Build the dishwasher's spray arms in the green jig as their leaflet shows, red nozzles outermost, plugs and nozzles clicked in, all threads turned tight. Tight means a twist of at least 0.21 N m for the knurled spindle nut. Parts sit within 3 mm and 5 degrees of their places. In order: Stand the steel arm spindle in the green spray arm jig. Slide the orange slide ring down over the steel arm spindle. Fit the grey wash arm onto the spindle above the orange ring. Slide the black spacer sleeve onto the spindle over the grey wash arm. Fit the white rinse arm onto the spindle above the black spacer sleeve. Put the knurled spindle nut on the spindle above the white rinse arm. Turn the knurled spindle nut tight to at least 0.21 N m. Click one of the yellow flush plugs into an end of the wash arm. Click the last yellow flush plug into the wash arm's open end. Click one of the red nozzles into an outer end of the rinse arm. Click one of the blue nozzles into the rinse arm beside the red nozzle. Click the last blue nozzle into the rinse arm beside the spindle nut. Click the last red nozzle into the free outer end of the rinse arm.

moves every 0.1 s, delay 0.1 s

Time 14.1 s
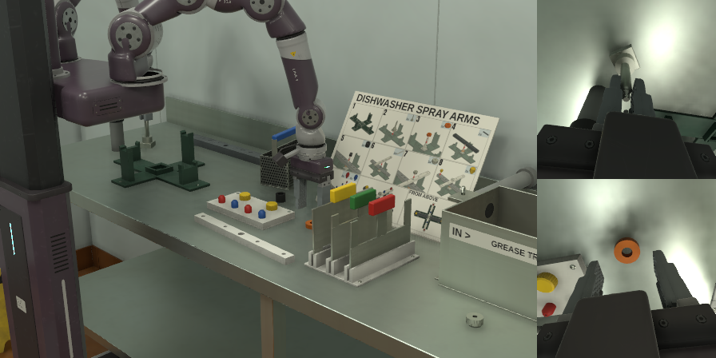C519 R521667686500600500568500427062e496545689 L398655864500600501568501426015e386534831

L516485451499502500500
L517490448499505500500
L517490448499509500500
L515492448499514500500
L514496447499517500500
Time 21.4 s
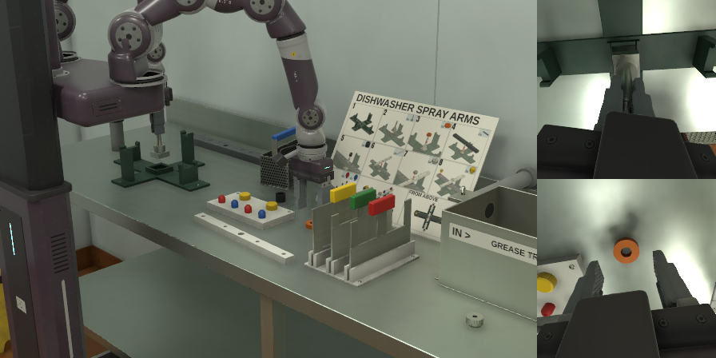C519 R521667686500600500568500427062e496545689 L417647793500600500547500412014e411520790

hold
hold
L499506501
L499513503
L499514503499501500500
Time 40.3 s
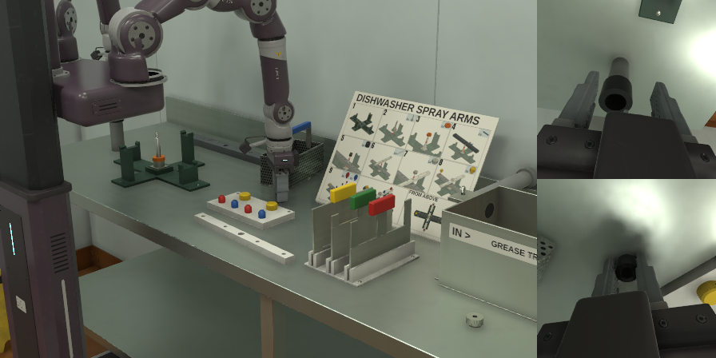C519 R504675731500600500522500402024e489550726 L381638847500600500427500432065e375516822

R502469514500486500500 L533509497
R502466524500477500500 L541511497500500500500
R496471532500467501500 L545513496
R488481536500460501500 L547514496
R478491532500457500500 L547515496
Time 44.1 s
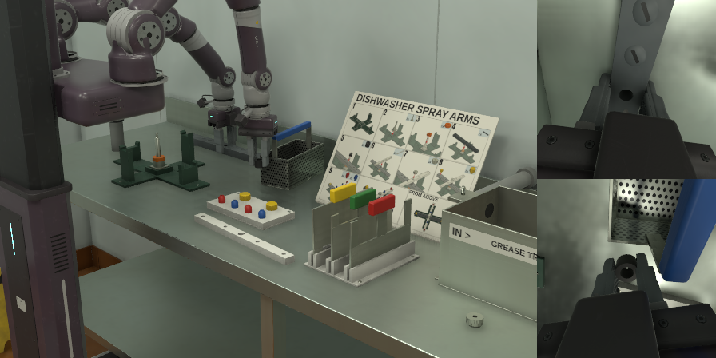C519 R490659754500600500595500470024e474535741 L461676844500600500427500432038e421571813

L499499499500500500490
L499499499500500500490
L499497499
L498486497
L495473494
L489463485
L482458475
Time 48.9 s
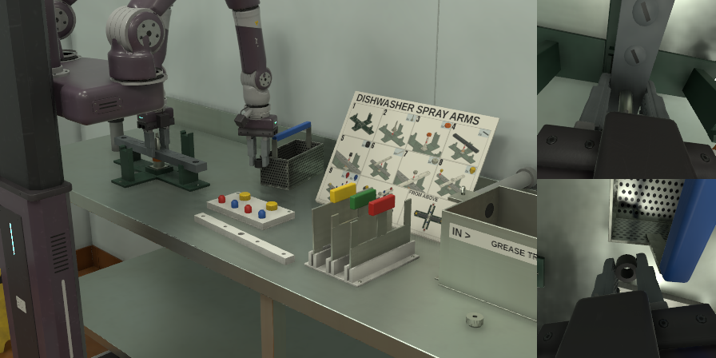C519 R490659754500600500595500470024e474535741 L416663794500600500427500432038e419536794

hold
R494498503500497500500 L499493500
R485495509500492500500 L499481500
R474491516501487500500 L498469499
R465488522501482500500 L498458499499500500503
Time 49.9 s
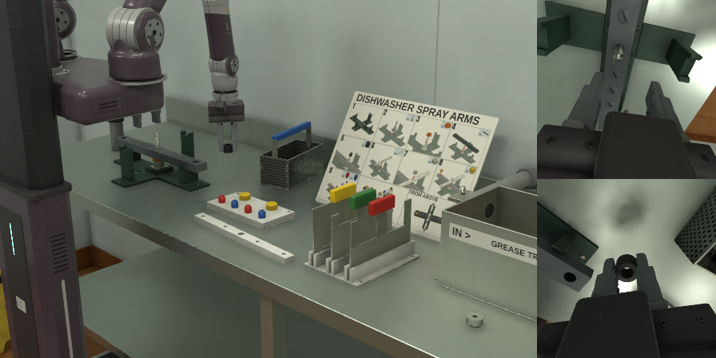C519 R467652770501600500599499512024e456528753 L408640795500600500427500431053e405513793

R456486526501494501500 L460503530501500501500
R456487524501497501500 L468503535
R456487522 L476503537
R455487520 L484502533
R455487519 L491501525
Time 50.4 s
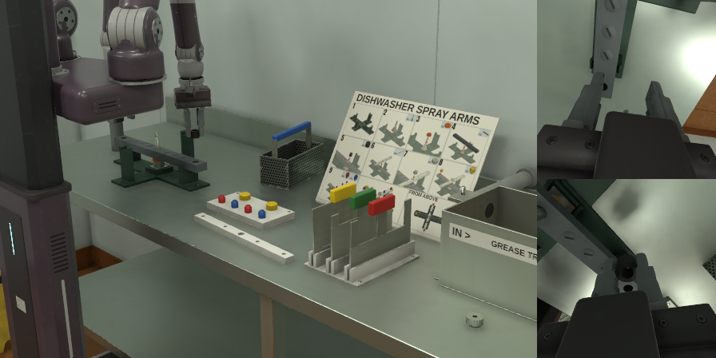C519 R443645783501600500597499522024e437523758 L388642812500600500427500432053e388515812

R456487517 L496500515
R458488514 L499500506
R465490510
R474492507
R484495503
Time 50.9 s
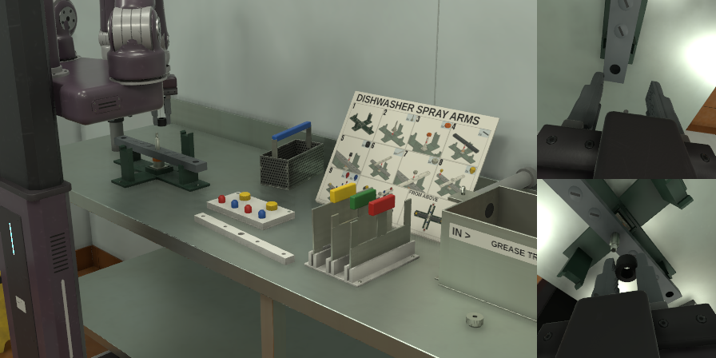C519 R422639792501600501597499522024e421521759 L386642820500600500427500431053e384515816

hold
hold
hold
hold
hold
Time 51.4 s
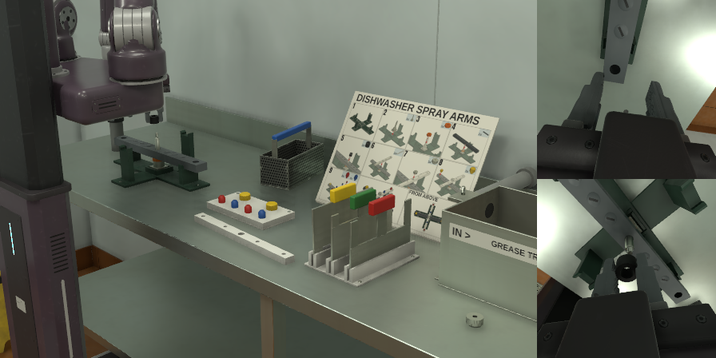C519 R416638794500600501597500522024e418520759 L386642820500600500427500431053e385515816

L501498498
hold
hold
hold
R503507498
R504515498
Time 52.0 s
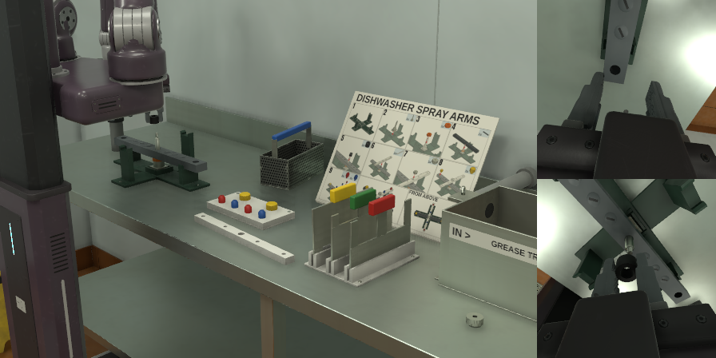C519 R416638794500600501597500522024e418520759 L386642820500600501427500431053e385515816

R503515499500500500500
R502512499
R500509498
R500508498
R500507499
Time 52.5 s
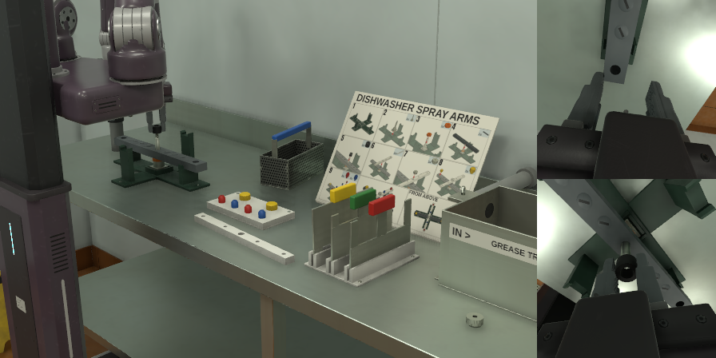C519 R418645794500600500597500522024e419526762 L386642820500600501427500431053e385515816

R500507499
R500507498
R500508499
R500510498
R500512498
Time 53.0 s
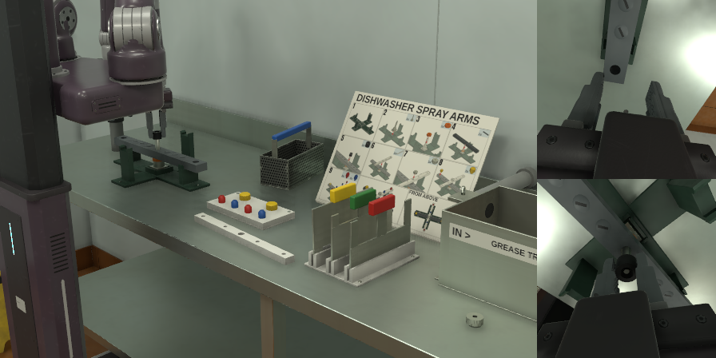C519 R418649794500600500597500522024e419530764 L386642820500600501427500431053e385515816

R500512498
R500511498
R500508498
R500506498
hold
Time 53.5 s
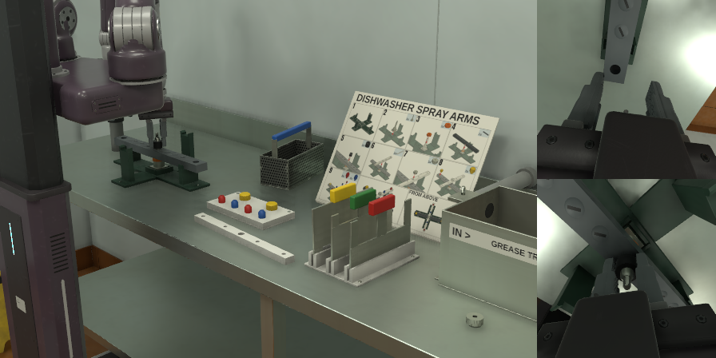C519 R418656794500600500597500522024e419535766 L386642820500600501427500431053e385515816

hold
hold
R500499498500500500513
hold
hold
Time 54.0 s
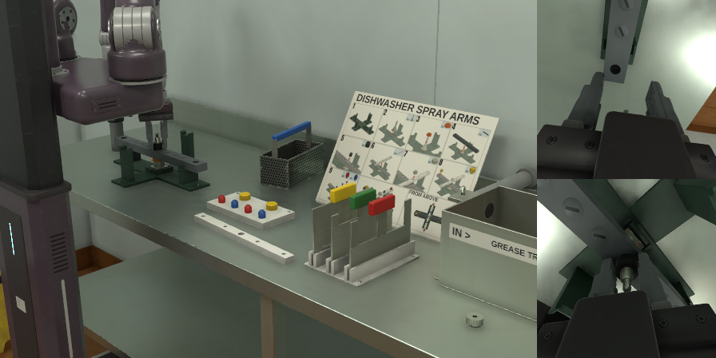C519 R418657793500600500597500522038e419536766 L386642820500600501427500431053e385515816

hold
R500494500
R500483499
R502471499500500500518
R505461498
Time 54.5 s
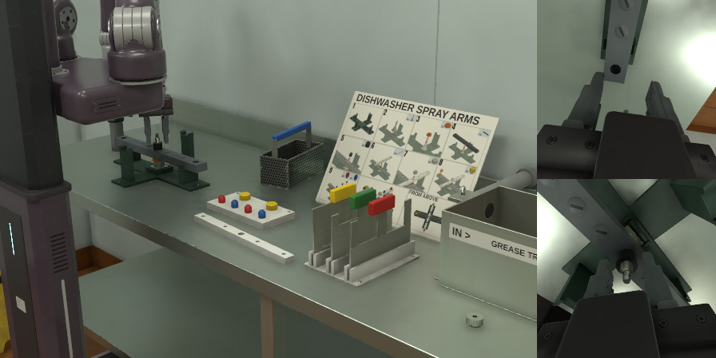C519 R418652793500600500597500522037e419533765 L386642820500600500427500431053e385515816

R515465495
R531481492
R543496490
R547504487
R547507484
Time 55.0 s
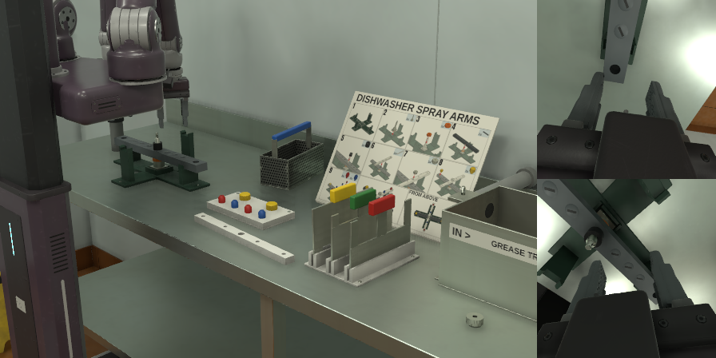C519 R433641790499600500597501523055e428522759 L386642820500600500427500431053e385515816

R545508481
R542507478
R537507477
R529506478
R521504482
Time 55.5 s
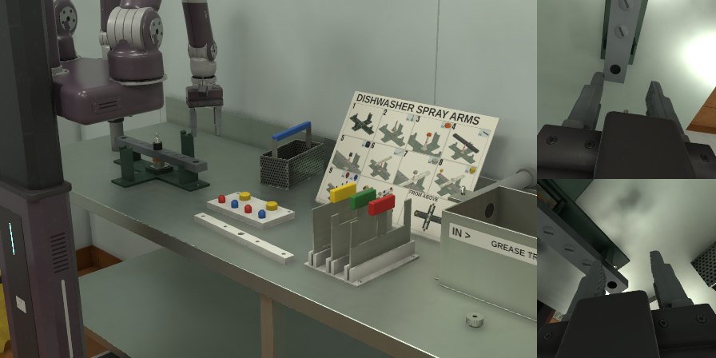C519 R455645780499600500597501523055e444524756 L386642820500600501427500431053e385515816

R512502488
hold
hold
hold
B498498500
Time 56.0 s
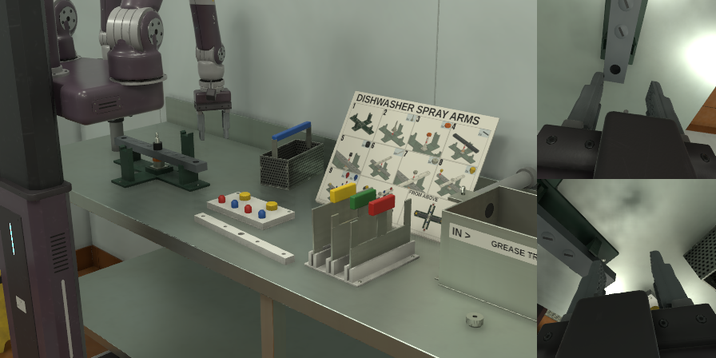C519 R459646776499600500597500522055e449524754 L386642820500600501427500431053e385515816

B494493500
B488485500
B481477500
R501499495 B475469500
B469463499
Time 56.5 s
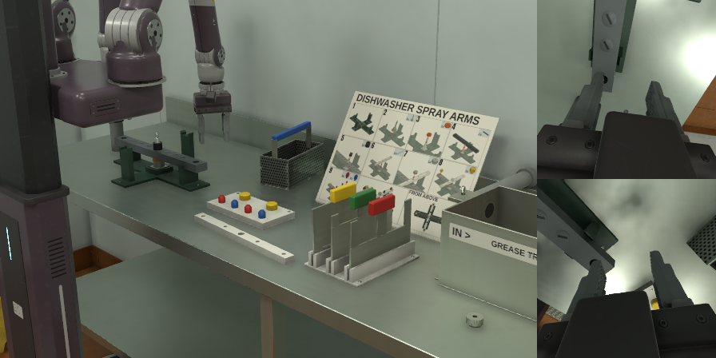C519 R460646766500600500597500522055e449524746 L387642810500600500427500431053e385515808

B465458499
B462454499
B460451500
R500499499 B458449500
B457449499
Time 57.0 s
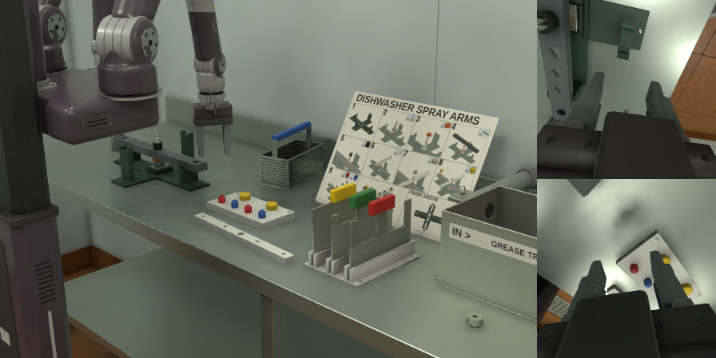C519 R462646734500600500597500522055e452524715 L389642778500600500427500432053e387515777

B458450499
B461452499
B464456499
B467461500
B472467500
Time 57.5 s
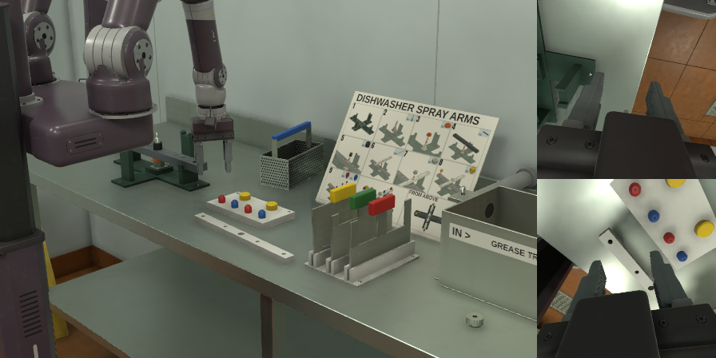C519 R464646701500600500598500522055e454524680 L391642746500600501427500432053e390515742

B478473500
B484480500
B491489500
B497494499
B500489500
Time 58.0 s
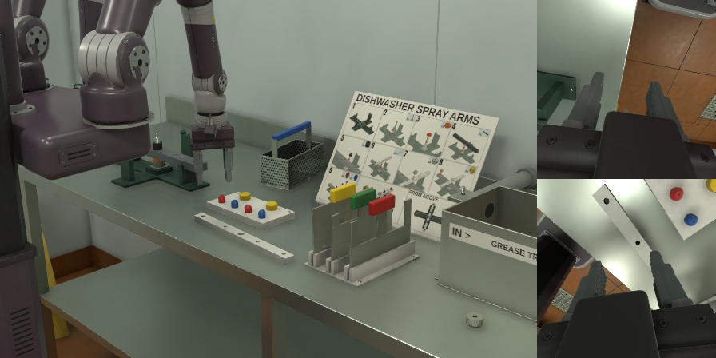C519 R465646684500600501598500522055e455524663 L392642728500600501427500432053e391515725

B501476500
B502462500
B503452500
B503445500
B502444500
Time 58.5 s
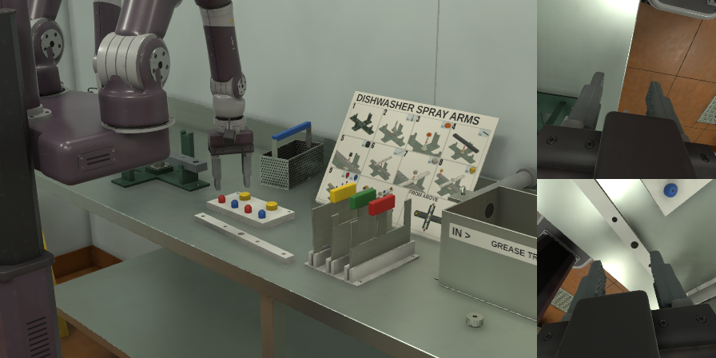C519 R479646671500600500598500522055e466524652 L406642716500600501427500432053e402515714

B502448500
B502456500
B502468500
B501482500
hold
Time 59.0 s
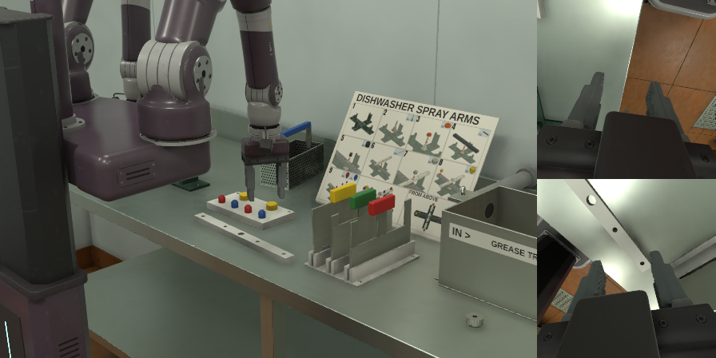C519 R496646654499600501598501522055e484524634 L423642699499600501427500432053e420515696

hold
hold
hold
hold
hold
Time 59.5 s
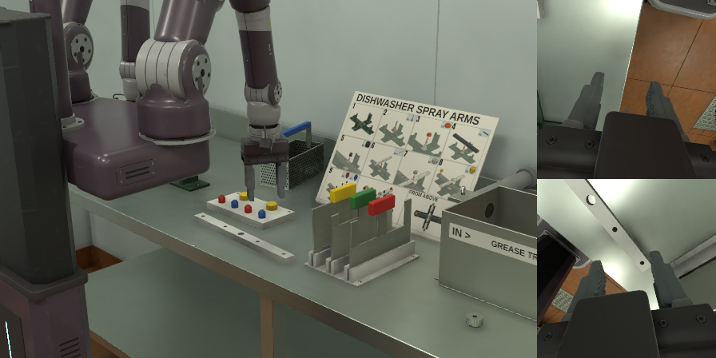C519 R495646655500600500598500522055e485524633 L422642700500600500427500432053e421515695

hold
hold
R508493494500498500500 L509503495
R519485486500496500500 L520506490500501500500
R530479479500494500500 L532509486
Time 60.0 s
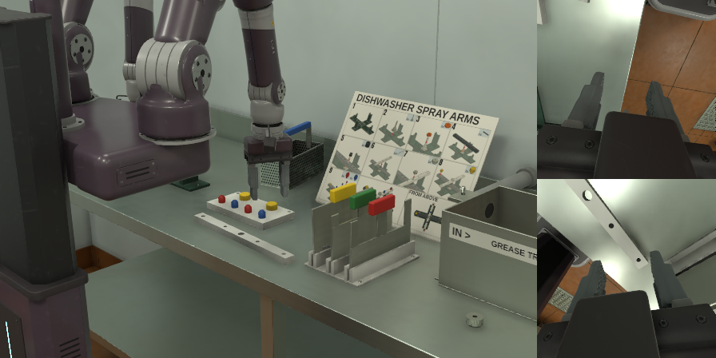C519 R498644653500600500597500524055e486523632 L425643698500600500427500432053e423516694

R536476475500493500500 L541512485500501500500
R538477472500492500500 L545513487500502499500
R539480470500491499500 L546513491500502499500
R539486468499491499500 L546512495499502499500
R540492466499490499500 L548512498
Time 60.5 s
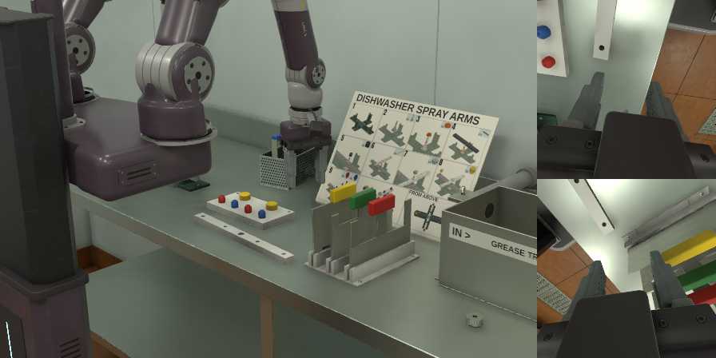C519 R516634640499600501593500536055e496514618 L446650692499600501425500434053e442523688

R540496464499490499500 L546511499500502499500
R540498463499491499500 L541510499
R539500463499491499500 L531508499
R538502462499490499500 L520505500
R536507463499490499500 L510502500500501499500
